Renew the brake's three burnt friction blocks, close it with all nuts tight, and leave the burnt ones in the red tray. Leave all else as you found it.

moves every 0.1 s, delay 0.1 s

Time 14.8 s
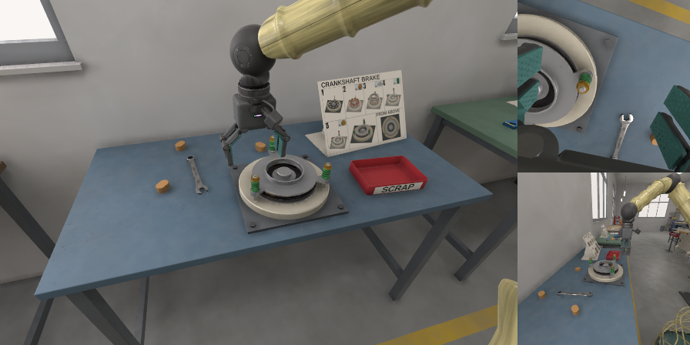C539 R495585375499600500404500472112e593480324

hold
B500500502
B500500508
B500500516
R499500500 B500500525
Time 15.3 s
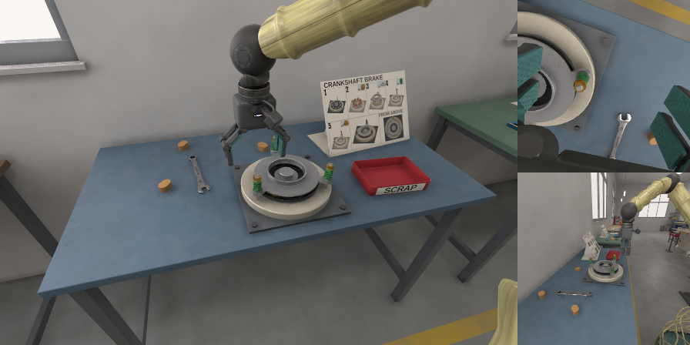C539 R495585375499600500404499472112e594480323

R498500500 B500500533
B500500540
B500500547
B500500554
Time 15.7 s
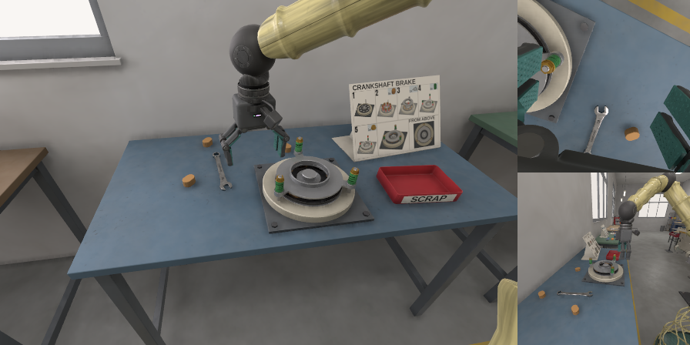C539 R495585375499600500404499472112e595480322

B500500561
R498500500 B500500566
B500500570
B500500575
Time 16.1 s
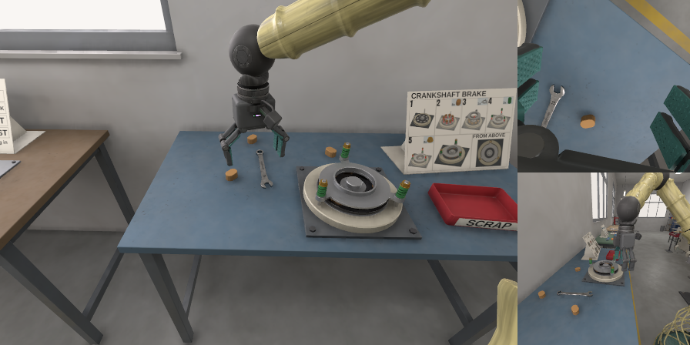C539 R495585375499600500404499472112e595480322

B500500579
B500500581
B500500583
R499499499 B500500583
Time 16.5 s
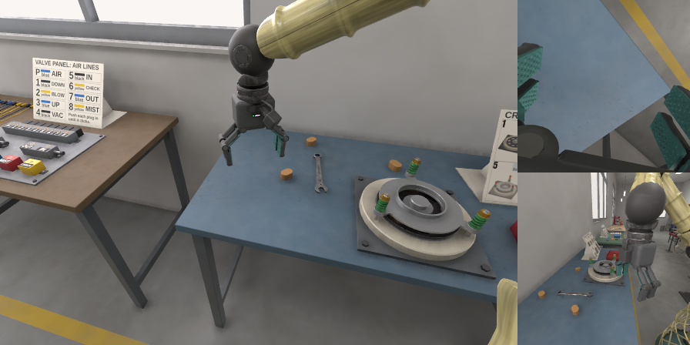C539 R495585375499600500404500472112e596480321

B500500584
B500500584
B500500581
B500500579
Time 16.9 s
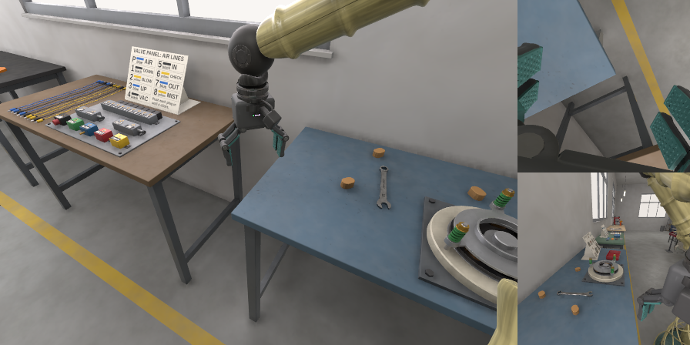C539 R494585375500600500404500472112e596480321

B500500577
B500500573
B500500567
B500500561
